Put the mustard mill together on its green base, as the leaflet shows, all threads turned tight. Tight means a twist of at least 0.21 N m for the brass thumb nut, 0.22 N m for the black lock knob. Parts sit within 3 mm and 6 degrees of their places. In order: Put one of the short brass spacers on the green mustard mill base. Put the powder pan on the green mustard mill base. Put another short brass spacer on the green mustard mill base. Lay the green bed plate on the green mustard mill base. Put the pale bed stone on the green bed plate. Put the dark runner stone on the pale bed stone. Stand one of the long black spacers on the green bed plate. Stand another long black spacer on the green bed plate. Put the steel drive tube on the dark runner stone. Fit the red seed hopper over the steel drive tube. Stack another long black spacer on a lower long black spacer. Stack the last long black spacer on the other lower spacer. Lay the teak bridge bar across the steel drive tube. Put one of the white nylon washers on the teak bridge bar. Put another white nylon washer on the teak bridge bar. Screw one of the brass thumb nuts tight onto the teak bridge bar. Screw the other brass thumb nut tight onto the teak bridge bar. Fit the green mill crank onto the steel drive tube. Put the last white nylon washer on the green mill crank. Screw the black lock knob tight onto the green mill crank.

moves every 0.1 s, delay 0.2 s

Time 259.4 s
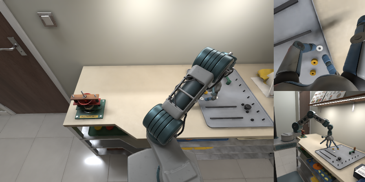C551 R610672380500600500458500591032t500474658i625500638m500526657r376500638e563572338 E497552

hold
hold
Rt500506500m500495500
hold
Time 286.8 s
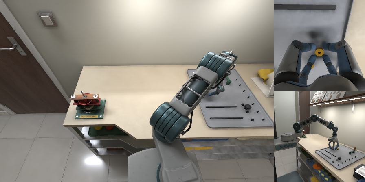C551 R620676392500600500427500569036t500473657i528500657m500528657r472500657e572581346 E497552

Ri496500500m500496500r504500500
Rt500501500i500500501m500499500r500500501
Rt500503498i495500498m500495498r505500498
Rt500507496i490500495m500490495r510500495
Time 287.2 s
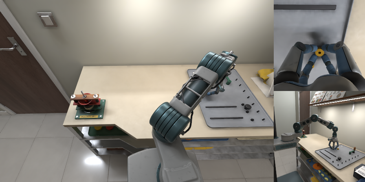C551 R620676392500600500427500569025t500479658i523500657m500523657r477500657e572581346 E497552

Rt500506497r509500495
Rt500506497i490500495m500490495r508500496
hold
hold
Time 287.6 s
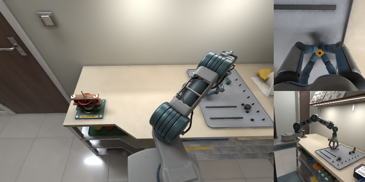C551 R620676392500600500427500569022t500481656i521500656m500521656r480500656e572582346 E497552

R497491500500499500500i491500496
R491482499500498500500
R477481496500494500500
R462484494499490500500
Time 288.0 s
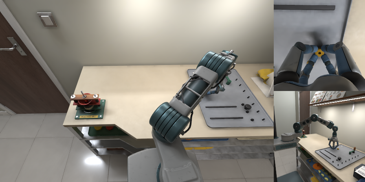C551 R619674392500600500427500568021t500481656i521500656m500521656r480500656e572581346 E497552

R449484492499486500500i490500495m500490495r508500496
R441483491500483500500
R437483490500481500500t500507497i488500494m500488494r510500495
R435484490499480500500t500508496i487500493m500486493r512500494e453480482
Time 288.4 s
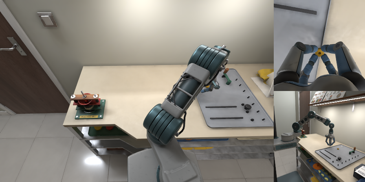C551 R601667389500600500416500555021t500481656i521500656m500521656r480500656e560572342 E497552

R435484490499479501500t500509496i486500493m500485493r513500494e455483480
R436484490499478501500
R437484490499477500500
R436484490499476500500
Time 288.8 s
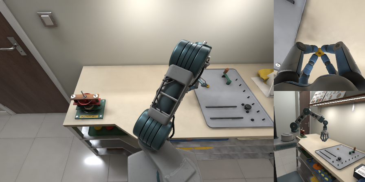C551 R573659385500600501404500527021t500481656i520500656m500520656r481500656e540562333 E497552

R435483490499476500500
R436483490499476501500t500508497i488500495m500487494r511500495
R436484491499475501500t500509496i486500494m500485493r512500494
R436484490500475501500t500508496i488500494m500487493r511500494
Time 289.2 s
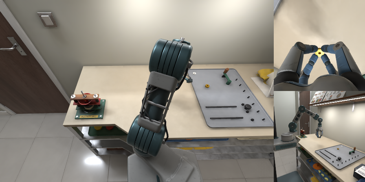C551 R546652380501600500400501492021t500481656i520500656m500520656r481500656e522554323 E497552

R436484490500475500500t500506497i490500495m500489495r509500496
R436484490500475500500t500505498i491500496m500491496r507500497
R436484490499475501500e475499481
R437484490499475501500t500506497i490500495m500490495r508500496
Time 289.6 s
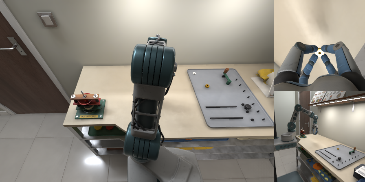C551 R518645376501600501410501455021t500481656i521500656m500521656r481500656e509550312 E497552

R436484490500475500500i491500496
R436484491500475500500
R436484490499475501500t500505498
R437484490500476501500t500506497
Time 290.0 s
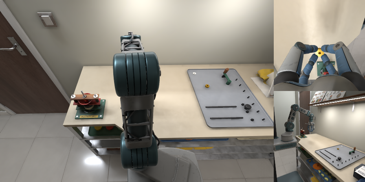C551 R490639372501600500433501426021t500481656i521500656m500521656r480500656e499550304 E497552

R437484491500476501500t500507497i489500494m500488494r510500495
R436484491500477500500t500508496i487500493m500486493r512500494
R436485490500477500500t500509496i486500493m500485493r513500494e476509504
R436485490500478501500e474511506
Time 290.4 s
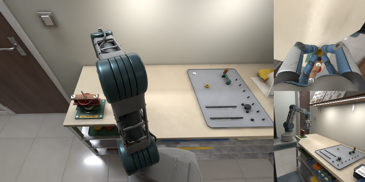C551 R463632367500600500464500407021t500481656i521500656m500521656r481500656e491551302 E497552

R436485490500479501500e472513509
R437488490500480501500e470516512
R440495491500482501500e469519514
R445502492500484501500
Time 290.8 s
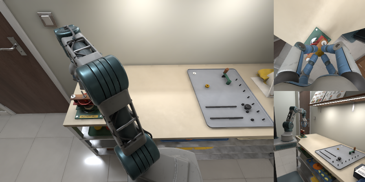C551 R435625363501600500496500400021t500481656i520500656m500520656r481500656e480555305 E497552

R458513494500487501500
R472522497500490501500
R485526499500493501500
R494525500500495501500
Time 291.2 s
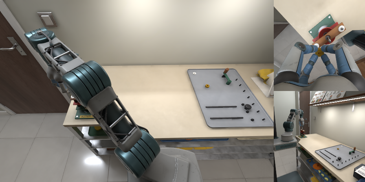C551 R414628359501600500519500402021t500481656i520500656m500520656r481500656e467564310 E497552

R499516501
hold
Rt500507497i489499495m500488494r510499495
Rt500505498i492499496m500490495r507499496
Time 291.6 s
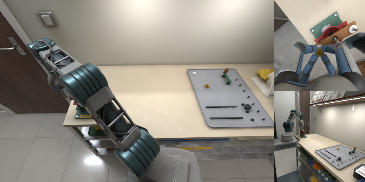C551 R410636359500600500525500403021t500481656i520500656m500520656r481500656e465567311 E497552

R501500500i492499496r507499496
R500502500i492499497
R500503500i492499497r508499497
R500504500
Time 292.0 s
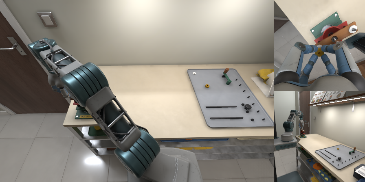C551 R411636359500600500525500403021t500480656i521500656m500521656r480500655e465566311 E497552

R500505500
R500506500
R500506500i491499496r507499497
R501503500
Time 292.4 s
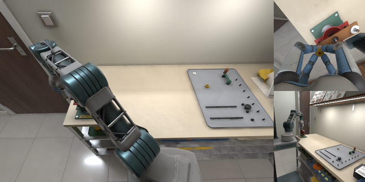C551 R410638359500600500525500403021t500480656i521500656m500521656r480500656e464567311 E497552

Ri491499496r508499496
hold
hold
R500501500i492499496m501490496r507499497
R501503500500503500500
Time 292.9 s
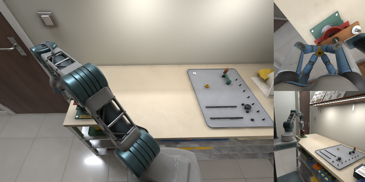C551 R411640359500600500525500403021t500480656i521500656m500521656r481500656e464567311 E497552

R501502500500522500500t500505498i492499497m501491496r507499497
R501501500500543500500i493499497m501491496r507499497e496504496
R501501500500553499500t500506497i491499496m501490495r508499496
R501501500500555499500t500507497i490499495m501488494r510499495
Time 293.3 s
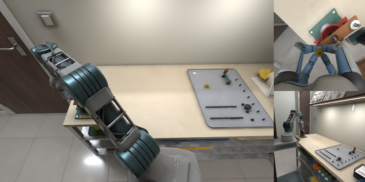C551 R411640359500600500503500400021t500480656i521500656m500521656r480500656e464567311 E497552

R501501500500555500500t500508496i488499494m501487493r511499494
R500501500500555500500i489499495m501487494r511499495
R500501500500555500500t500507497i489499495m501487494r511499495
R500500500500555500500i489499495m501487494r511499495e497506496
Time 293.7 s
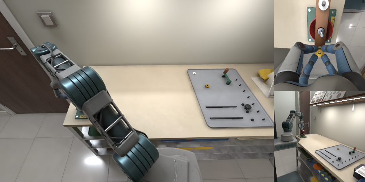C551 R411640359500600500429500430021t500481656i520500656m500520656r480500656e463568309 E497552

R500500500500555500500i489499495m501487494r511499495
R500501500500555500500i489499495m501487494r511499495
R500501500500555500500i489499495m501487494r511499495
R500501500500554500500i489499495m501487494r511499495
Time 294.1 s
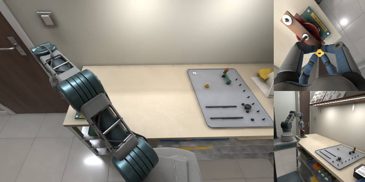C551 R411640359500600500400500504021t500481656i521500656m500520656r481500656e462570308 E497552

R500501500500554500500i489499495m501487494r511499495e497505498
R500501500500555500500i489498495m501487494r511499495
R500501500500555500500i489498495m501487494r511498495
R500501501500554500500i489498495m501487494r511498495
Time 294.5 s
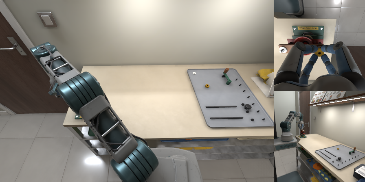C551 R411640359500600500435500576021t500481656i520500656m500520656r481500656e461572308 E497552

R500501501500555500500i489498495m501487494r511498495
R500501501500555500500i489498495m501487494r511498495e499507498
R500500501501555500500i489498495m501487494r511498495
R500500501501555500500i489498495m501488494r511498495
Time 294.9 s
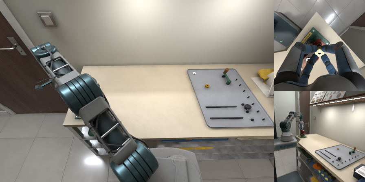C551 R411640359500600500511500599021t500480656i520500656m500520656r481500656e461573307 E497552

R500501501500554501500i489498495m501487494r511498494
R500501501500555501500i489498495m501487494r511498494
R500501501500555500500i489498495m501487494r511498494
R500501501500555500500i489498495m501487494r511498495e498505500
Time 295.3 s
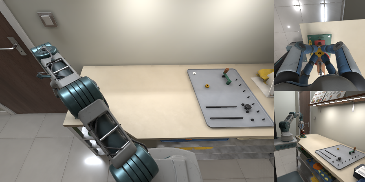C551 R411640359500600500580500560021t500480656i520500656m500520656r480500656e460575307 E497552

R500500501500555500500i489498495m501487494r511498495
R501500501500552500500i489498495m501487494r511498495
R501501501500539500500i489498495m501487494r511498495
R501501500500526500500i490498496m501487494r511498495e499504499
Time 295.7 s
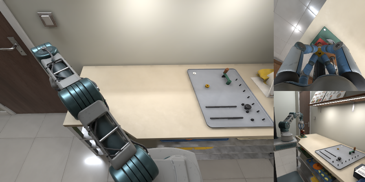C551 R411640359500600500599500483021t500480656i520500656m500520656r480500656e460576306 E497552

R501500500500520500500i490498496m501487494r511498495
R501500500500519500500i489498495m501488494r511498495
R500500501500519500500i489498495m501487494r511498495e497510499
R501500501500516500500i489498495m501487494r511498495e492525496
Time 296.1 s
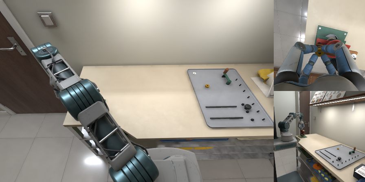C551 R411640359500600500584500446021t500480656i520500656m500520656r480500656e460577306 E497552

R501501500500509500500i489498495m501487494r511498495
Ri490498495m501487494r512498494
Ri490498495m501487494r511498494
Ri490498495m501488494r511498494
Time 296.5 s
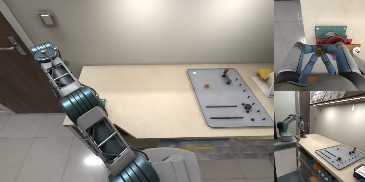C551 R411640359500600500572500431021t500480656i520500656m500520656r480500656e458584305 E497552

R501500500t500505498i493498497m500492496r507498497
R501497500t500501499i498500499m500498499r502500499
R501496500500493500500t500498500i502500500m500502500r498500500e501492501
R501496501500472500500t500497500i503500500m500503500r497500500
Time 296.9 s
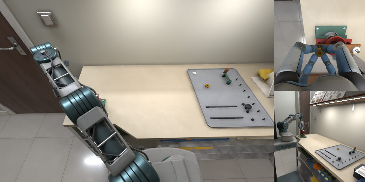C551 R411640359500600500572500431021t500480656i521500656m500521656r480500656e458584305 E497552

R501496501500453500500e507474504
R500500500500445500500i501500500m500501500e506476503
R500500500500444500500
R500499499500444500500
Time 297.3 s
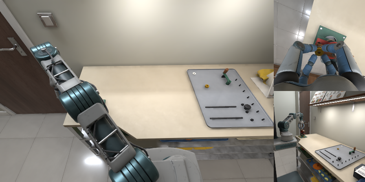C551 R411640359500600500596500472027t500477656i523500656m500523656r477500656e459579306 E497552

R500499499500445500500t500499500i501500500
R500500500500445500500t500498501i502500501m500502501r499500501e501498500
R500500500500444500500r498500501
R500500500499444500500t500498501i502500501m500502501e501498503
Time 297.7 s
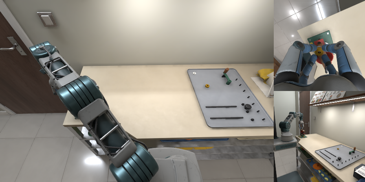C551 R411639359500600500586500552028t500476656i524500656m500523656r477500656e460574306 E497552

R501499501499444500500r498500501
R501500500500445500500
R500500499500445500500m500501500e500498500
R500500500500444500500i501500500
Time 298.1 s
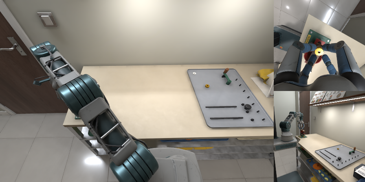C551 R411639359500600500519500598032t500474658i526500657m500525657r475500657e461573307 E497552

R500500500500444500500
R500500500500445500500e501497501
R500499500500445500500
R500500500500444500500
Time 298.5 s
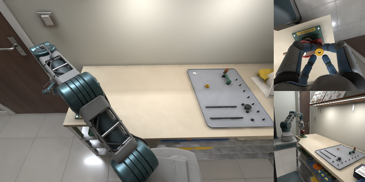C551 R411639359500600500440500580033t500474658i526500657m500526657r474500657e461571307 E497552

R501500501500444500500e501498503
R501500501500445500500
R500499499500445500500
R500499499500444500500
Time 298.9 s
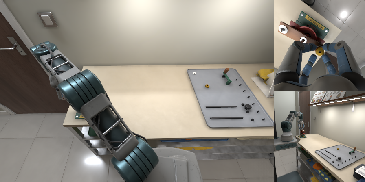C551 R411639359500600500400500509033t500474658i526500657m500526657r474500657e462570308 E497552

R500500500500444500500
R500500500500445500500e500499501
R500500500500445500500
R500500499500444500500
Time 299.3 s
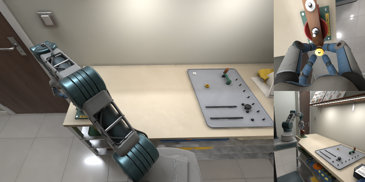C551 R411639359500600500426500433033t500474658i526500657m500526657r474500657e463568309 E497552

R501500501500444500500
R501500501500445500500
R500500500501452500500
R500500500500472500500
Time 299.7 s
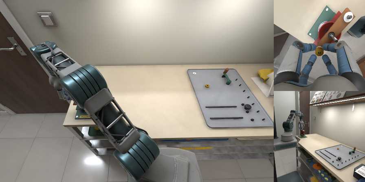C551 R411640359500600499500499400033t500474658i526500657m500526657r474500657e464568311 E497552

R500499500500491500500
hold
hold
hold
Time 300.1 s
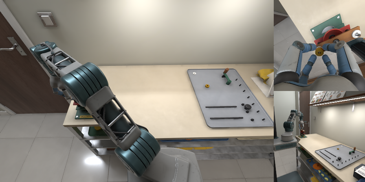C551 R411640359500600500535500406033t500474658i526500657m500526657r474500657e464567312 E497552

R500501500t500503500i498500500m500499500r502500500
R500502500500504500500t500505500i495500500m500496500r505500500
R500502500500523500500t500505500
R501501500500544500500i495500500m500496500r504500500e497504495
R501500500500554500500t500502499i498500499m500498499r503500499
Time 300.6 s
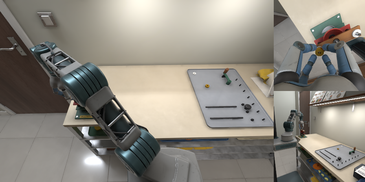C551 R411640359500600500532500405029t500477658i525500657m500525657r476500657e464567312 E497552

R500500499500555500500t500505497i492500496m500492496r508500496
R500500500500555500500t500509495i487500493m500488494r514500493
R500500500500556500500t500510495i486500493m500487494r514500493
R500499500500556500500r514500493e497505496
